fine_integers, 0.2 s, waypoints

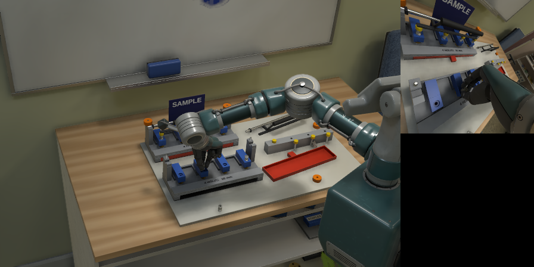R 599 0 87, -7 1 -100, 31 -95 -3, 3, tips 15 37 125, 24 56 126, 6 54 125, -10 41 61, -22 40 56. Camera -320 953 1197, 56 -57 -60, -69 -72 4
59876,27,8744,-30779,-4903,1036,323,1502,3717,12471,2426,5632,12577,645,5449,12537,-1031,4059,6097,-2160,3973,5554

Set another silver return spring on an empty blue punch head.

59690,115,8689,-31242,-4965,67,0,1692,4312,12274,2321,5207,12441,636,5262,12447,-1046,4074,6066,-2070,4050,5476
